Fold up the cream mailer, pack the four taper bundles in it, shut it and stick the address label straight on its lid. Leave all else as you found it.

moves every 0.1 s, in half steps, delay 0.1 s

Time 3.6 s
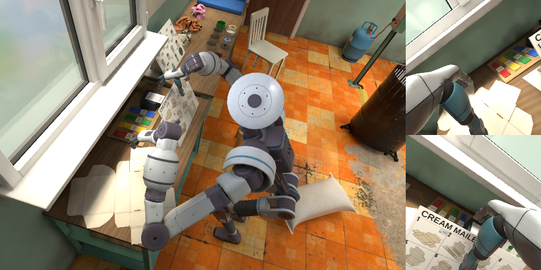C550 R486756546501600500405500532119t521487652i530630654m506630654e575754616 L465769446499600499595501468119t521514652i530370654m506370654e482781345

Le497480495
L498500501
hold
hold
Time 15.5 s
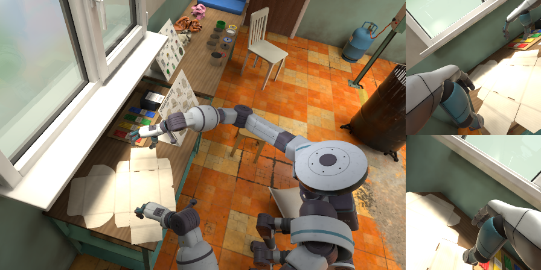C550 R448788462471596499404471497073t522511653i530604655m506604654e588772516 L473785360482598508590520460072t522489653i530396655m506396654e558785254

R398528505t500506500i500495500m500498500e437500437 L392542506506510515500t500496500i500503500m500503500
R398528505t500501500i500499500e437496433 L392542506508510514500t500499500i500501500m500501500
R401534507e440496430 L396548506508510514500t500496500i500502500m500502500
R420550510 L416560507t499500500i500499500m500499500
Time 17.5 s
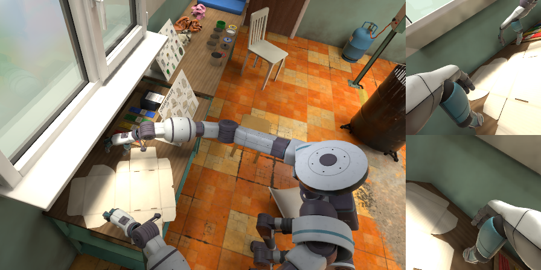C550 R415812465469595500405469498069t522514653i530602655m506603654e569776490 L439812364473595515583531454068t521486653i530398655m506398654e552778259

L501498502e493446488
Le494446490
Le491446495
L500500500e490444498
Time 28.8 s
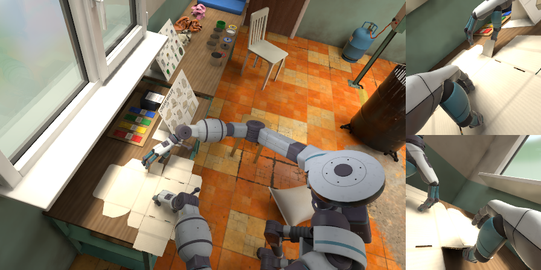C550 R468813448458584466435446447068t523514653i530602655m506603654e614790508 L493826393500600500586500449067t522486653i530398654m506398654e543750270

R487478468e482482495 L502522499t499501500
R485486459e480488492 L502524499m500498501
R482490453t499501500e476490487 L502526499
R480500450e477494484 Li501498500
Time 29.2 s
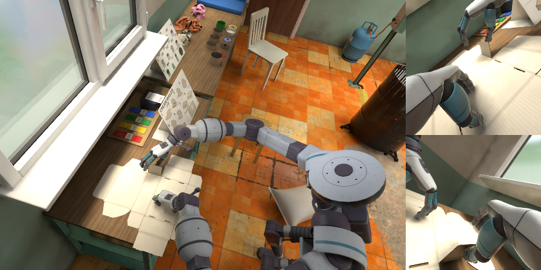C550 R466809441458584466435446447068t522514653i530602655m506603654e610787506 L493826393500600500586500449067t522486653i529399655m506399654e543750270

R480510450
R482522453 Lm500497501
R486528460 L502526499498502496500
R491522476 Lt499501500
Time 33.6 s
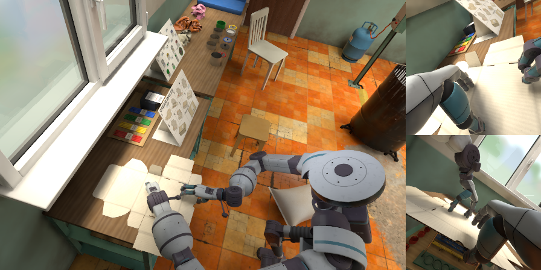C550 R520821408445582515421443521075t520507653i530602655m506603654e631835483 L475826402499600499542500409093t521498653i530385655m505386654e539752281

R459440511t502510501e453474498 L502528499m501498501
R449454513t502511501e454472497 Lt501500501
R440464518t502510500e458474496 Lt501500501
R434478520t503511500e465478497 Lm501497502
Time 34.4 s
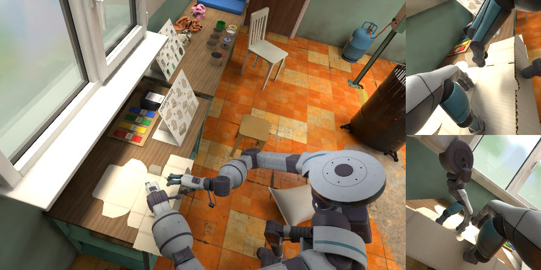C550 R500809413445582515420443521069t522513654i530602655m506603654e618827482 L475826402499600500543500409092t521498654i530385655m506386655e539752281

R542496533e540500537 Lm500496501
R583494544t500505499e568502554 Lm500499500
R593508551t499500500e585504561 Lt500497500i500503500m500501500
R577526559496498500500t498498500e598500566 Lt500494500i500505500m500502500
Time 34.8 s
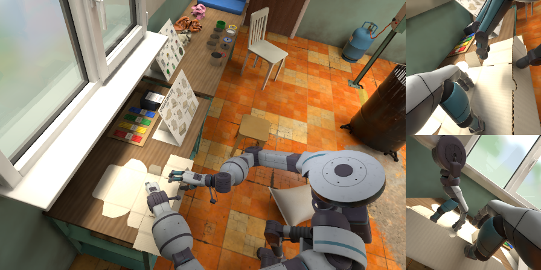C550 R510808420444582514421443521060t523522653i530602655m506603654e629827491 L475826402499600500542500409092t521498654i530385655m506386654e539752281

R557534564487492500500t498496500e606492569
R535536570477486498500t498495500e611478575 Lt500495500i500501500m500501501
R522538574471482499500t499495501e612468577 Lt500496500
R514536575469480499500t500495501e611456574 Lt500497500i500499500m500501501
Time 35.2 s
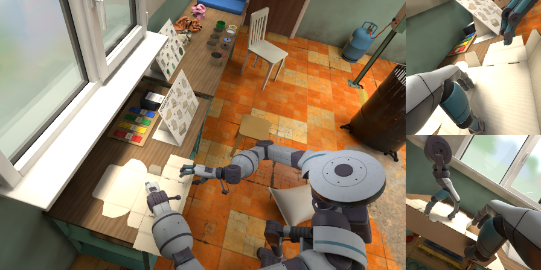C550 R520814433444583502419445522065t521518653i530602655m506603654e650823506 L475826402499600500542500409091t521498653i530388655m505386654e539752281

R511536574466480498500t500497500e605450567 Lt500498500m500500501
R489520561472484498500e560454547
R461500539482490495500e500466524 Li500498500
R440486518488494493500e454476506 Lt501499501
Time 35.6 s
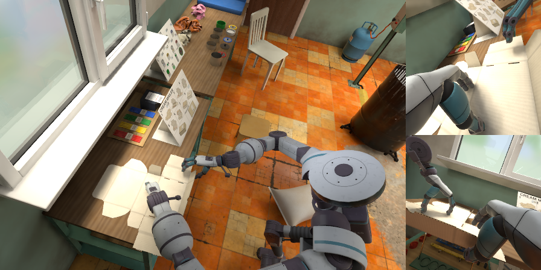C550 R520819444446582479416451522068t521514653i530602655m506603654e662815516 L475826402499600500542500409092t521499653i530388655m505386654e539752281

R432480506489496490500e437480499
R435478493488496488500e429486492
R440478476488496488500e426492484
R449480462488498488500t501503500e430496478
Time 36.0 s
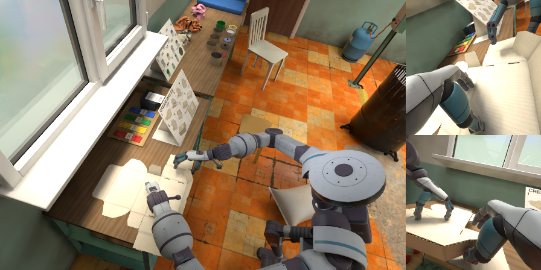C550 R508815444453584471412459523070t521512653i530602655m506603654e648812514 L475826402499600499542500409092t521499653i530386655m505386654e539752281

R453482454487498491500e432498475
R466488448489498490500
R479496441491498491500
R492502442
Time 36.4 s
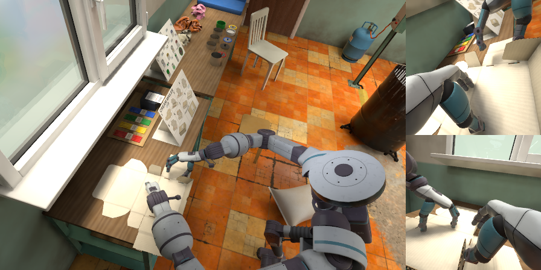C550 R501811434460584463409468524068t521514653i530602655m506603654e636812508 L475826402499600499542500409092t521499654i530386655m505386654e539752281

R502512444497500499500t502501501
R508500476
R512478516501500502500
R515456546t501499500
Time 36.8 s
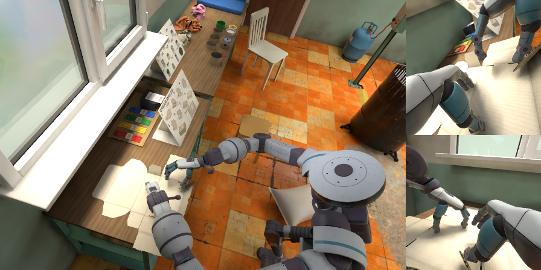C550 R502811426461584462408469525067t522516654i530602655m506603654e634814506 L475826402499600499542500409092t521499654i530386655m505386653e539752281

R518452551503500501500
R527446543504502503500t500498500e525460539
R538440528506502504500
R533454518t499499500
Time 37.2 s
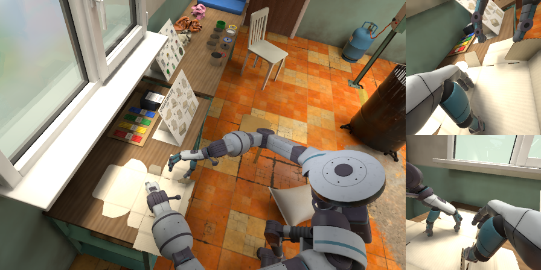C550 R507800435459584464409466525068t522514654i530602655m506603654e639806514 L475826402499600499542500409092t521499654i530386655m505386653e539752281

R514482507503500501500 Lt500498500
Li500501500
R496504500
hold
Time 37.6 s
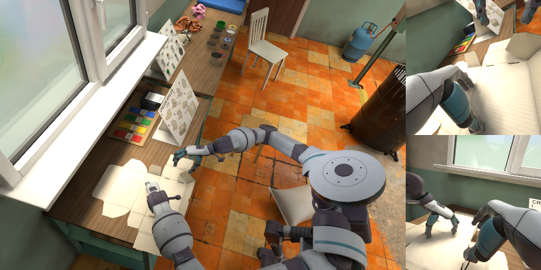C550 R510795436458584466410464524068t521514654i530602655m506603654e640805515 L475826402499600499542500409092t521499653i530386655m505386654e539752281

Lt500499500
Li500499500
R496502502
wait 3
R483508484508496489500t500497500i500503500m500503500 L501490497
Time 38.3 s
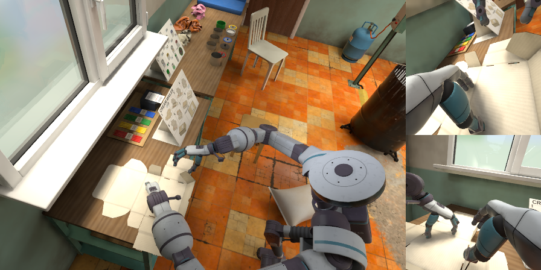C550 R510795437458584466410464524068t521514654i530602655m506603654e640805515 L475826402499600500542500409093t521499653i530386655m505386654e539752281

R469512468518492478500t500493500i500507500m500506500 L503456492498498496500
R461512455525488473500t500490500i500509500m500509500 L503442474506488499500t500501500e513470458
R465510455525488473500t500490500i500509500m500509500 L506452448516476501500e527476423
R469508455525488473500 L511468430521470501500e537488405
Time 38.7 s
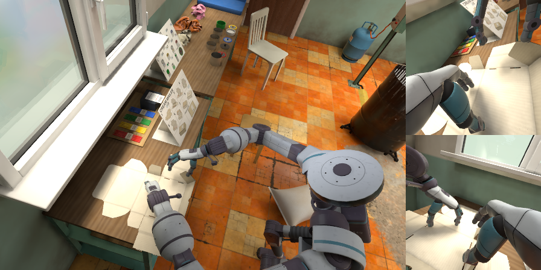C550 R504798430474594476404477513087t521504654i530612655m506611655e624799510 L476818397499600504550503413093t521499653i530386655m505386655e541748273

R468510456525490473500 L510472429521468501500
R466512456525490473500 L509474431521466501500
R466516456525488473500m500501500 L510476433521466503500
R471526463520490477500e432466455 L511474430521468503500
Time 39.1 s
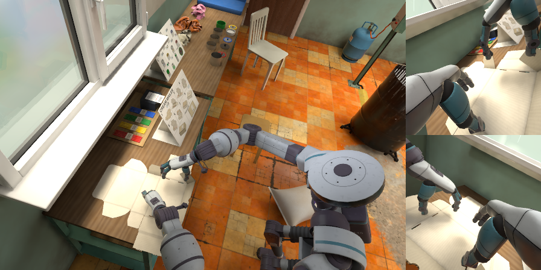C550 R499801421494599492400494503093t521501654i530614655m506614654e605791500 L479812384495598518568517429093t521499653i530386655m505386655e551748254

R477544471516492483500 L512476428521468503500
R489572485509496491500 L518486421522470505500
R496594495 L525500413524472508500
R500594500 L532512400526472512500
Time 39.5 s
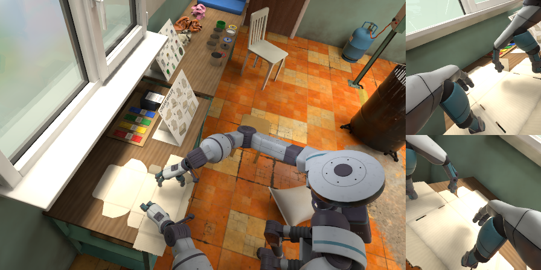C550 R496814417503600500400503499093t521501654i530614655m506615654e601793494 L482809369485594532580530448093t521499653i530386655m505386655e564753237

R500576500501500502500e518532500 L538520393525474515500
R502556499e513520500 L544526397525476515500
R502540499e509514500 L553532411522478514500
R500520500 L566546439516480510500
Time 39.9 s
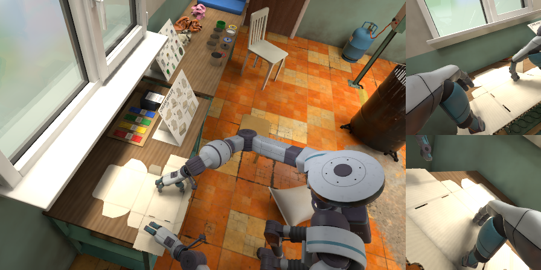C550 R496826417501600500400501499093t521501654i530614655m506614654e604798494 L491812349469585543583546469093t521499653i530386655m505386655e586760219

L574558474512484506500
Ri500501500 L543546526506490504500e498528505
Rt500499500m500500501 L505526566503496501500e452532539
Rt500503500i500498500m500498501 L468502573500500496500
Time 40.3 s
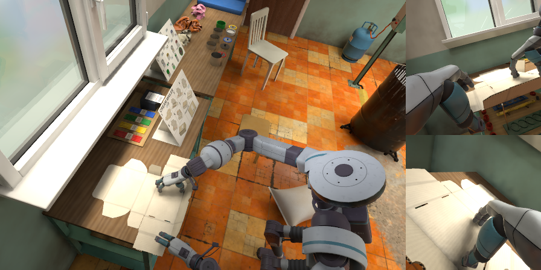C550 R496826417500600500400500499094t521501654i530614655m506615654e605798495 L500819352463581545584551479093t521499653i530386655m505386655e588766218

Rt500508500i500495500m500497500 L451492550500502491500
Rt500511501i500494501m500497501 L443478534502504490500
Rt500509501 L445474533503504488500
Rt501505500i500497500m500499500 L454472544504504485500
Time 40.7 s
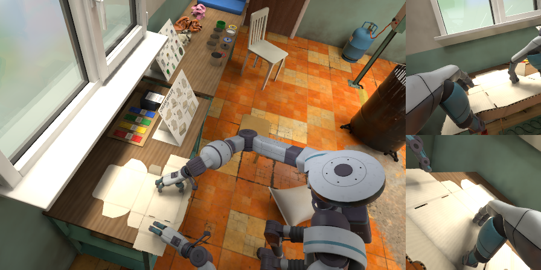C550 R496826417500600500400500499087t521506654i529613655m505613654e604798495 L490816360469583547587545478094t520500653i530386655m505386655e578767226

Rt501501500i500498500 L466474554505504482500t501499500e451482541
Rt501499500i500499500 L478476561505504482500t502498500e452484543
Ri501500500m500500501 L488478563506504484500e454486544
Rt500498500 L504488564505502487500t503498500e460494541
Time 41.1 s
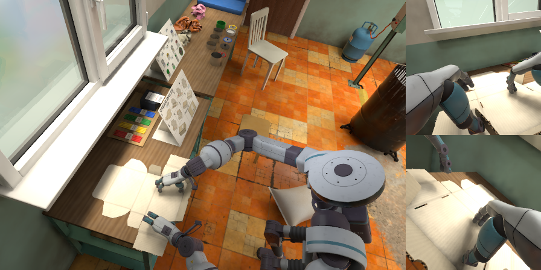C550 R496826417500600500400500499087t521506654i530613655m506613654e605798495 L485811372481584551591535476093t520499653i530386655m505386655e568764234

Ri500501500m500501501 L518496560504502489500
L529506555
Rt500497500 L530510539t503500501
L518492505
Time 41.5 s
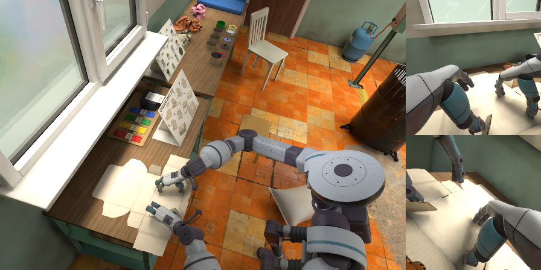C550 R496826417500600500400500499088t521506654i530613655m506614654e604798495 L490811383485584552592531476092t522498653i530386655m505386655e563765240

L501468469499498503500
L493454448
L496452446499500503500t500501500
Rt500498499 L509446449498500505500e537464456
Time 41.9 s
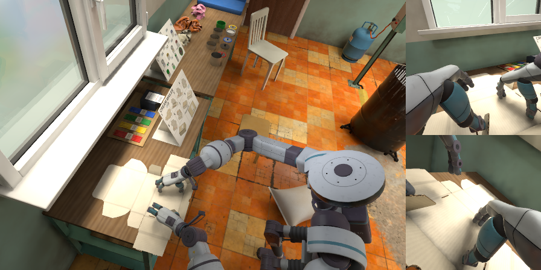C550 R496826417500600500400500499089t521504654i530613655m506614654e604798495 L491803375483584552591533477092t523498654i530386655m505386655e568761234

L523444456496500506500t499501499e537466458
L520462473e525476473
hold
L498504501500500500500t499500500
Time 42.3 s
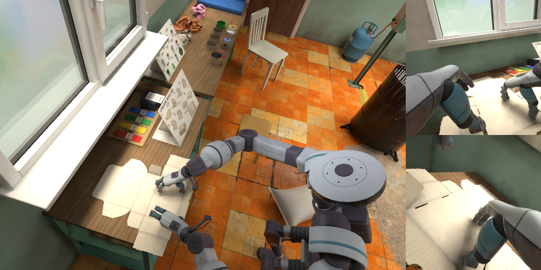C550 R496826417500600500400500499091t521503653i530614655m506614654e605799495 L494795368480584551590535476093t522499653i530386655m505386655e573756228

hold
hold
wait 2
Ri500501500 L496504502
L494504501
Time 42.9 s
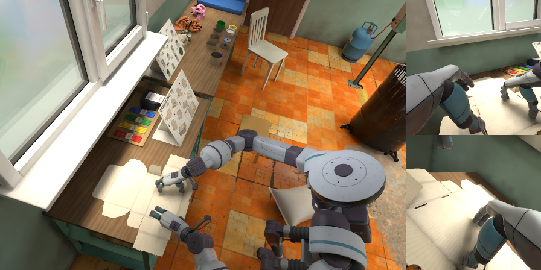C550 R496826417499600500400499499091t521502653i530613655m506614654e605799495 L494795369480584551590536476093t522499653i530386655m505386655e573757228

hold
hold
hold
L460506499497512508500t500496500i500504500m500503500
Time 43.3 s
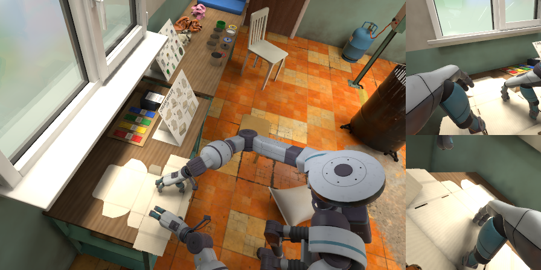C550 R496826417499600500400499499091t521502653i530613655m506614654e605799495 L494795369480584551590536476093t522499653i530386655m505386655e573757228

L421510498492526515500t500493500i500507500m500507500
L398514495492534520500t500490500i500510500m500510500e474474524
L403510497492534520500t500489500i500510500m500511500
L426506498494526516500t500489500i500511500m500511500
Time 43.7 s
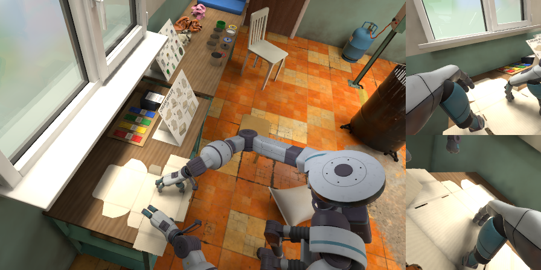C550 R496826417499600500400499499092t521502653i530613655m505614654e605799495 L479798368481585550581542459076t522490653i530394655m505394655e568752233

L448502498497516512500t500489500i500511500m500511500
L463504498497510508500t500490500i500511500m500511500
L466506498498510505500t500491500i500510500m500506500
L467506500498512505500t500492500i500505500m500505500
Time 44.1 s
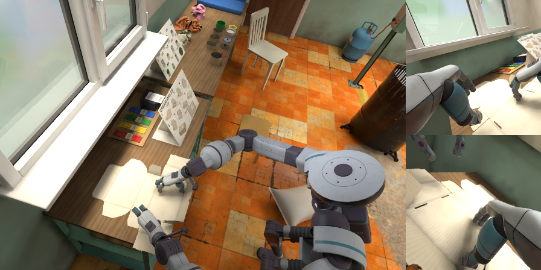C550 R496826417499600500400499499092t521502653i530614655m505614654e605799495 L470798367480585549572547448049t522477653i530408655m505408655e564746236

L467506500497510508500t500498500i500503500m500504500
L466508498497510508500t500497500
L469514499496512506500i500503500e487522515
L469516499497512508500t500501500i500501500e490550511
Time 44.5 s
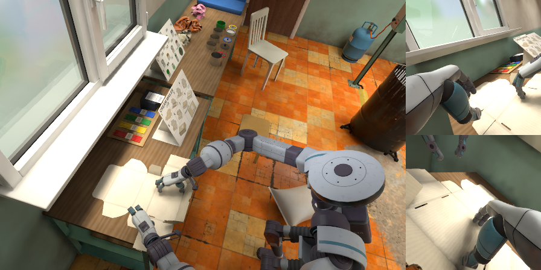C550 R496826417499600500400499499092t521502653i530614655m506614654e605799495 L463799367480585549565549442039t522472653i530413655m505413655e561744240

L471516499497512508500t499500500e492566511
L472518498499512507500t500499500i500499500e493568512
L471522499500516509500e493568517
L465534501499520512500t500499500e489582528
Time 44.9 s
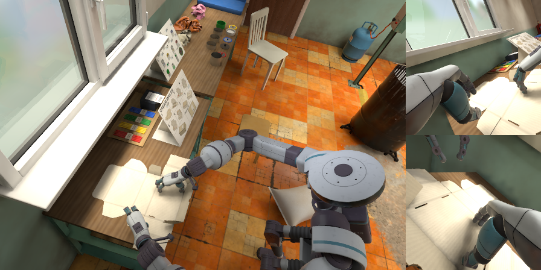C550 R496826417499600500400499499092t521502653i530614655m505614654e605798495 L458802366480585549557551435038t521471653i530413655m505413655e560757243

L459548502496524515500
L453558503496528515500
L445562502495532518500
L457560503498526514500
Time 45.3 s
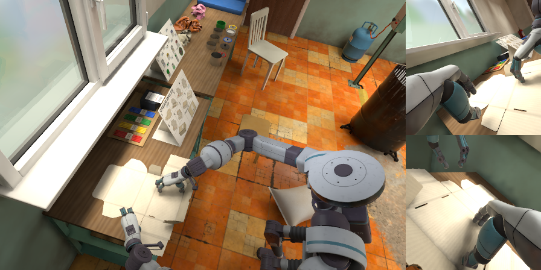C550 R496826417499600500400499499092t521502653i530614655m505614654e605799495 L450811366481584550539553425038t522471653i530413655m505413655e555775253

L478550506500512509500
R503512501501500502500 L495530504e498512510
R504510500505500511500 L501512502
R508508498508500521500
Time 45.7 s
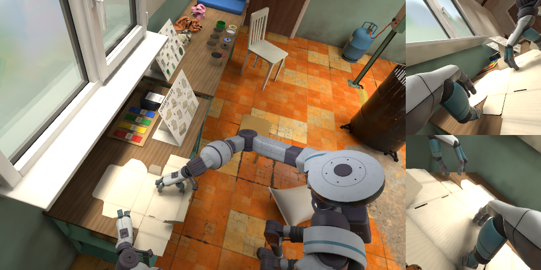C550 R496826417497600501400497499092t521502653i530614655m505614655e606799495 L446820367481584551529555422037t521471653i530413655m505413655e554780258

R510506497508500527500
R508508498506500522500 L502502519
R503510501502500513500 L510502544
L518498556500500504500
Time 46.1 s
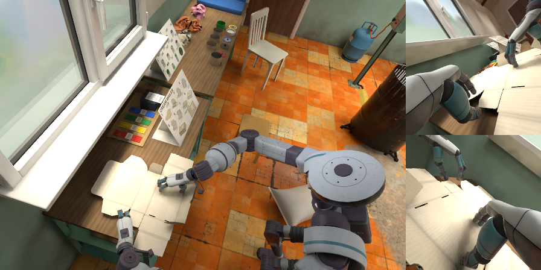C550 R497825417483598505401483499092t520502653i530614655m505614655e610802497 L446820369481584551529555422038t521471653i530413655m505413655e554781259

L521490548503500512500
L524478531506500522500t505497500
L522470514509500529500t506496500e523520474
R496512500497500495500 L513480509506500517500t509494500
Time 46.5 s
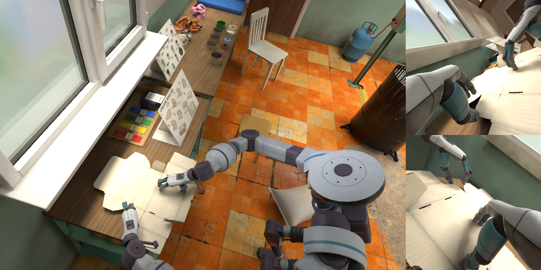C550 R497825417483598505401483498096t518498652i530614655m505614655e610802498 L449816377472580552523559422042t515475653i530413655m505413655e556783257

R492516502495500485500 L501500511502500495500t511493500
R488518503493502477500 L490516516496500478500t511493500
R488518503492502473500 L485522516492500470500t511493499
R493518503493500481500 L491510518495500476500t511494499
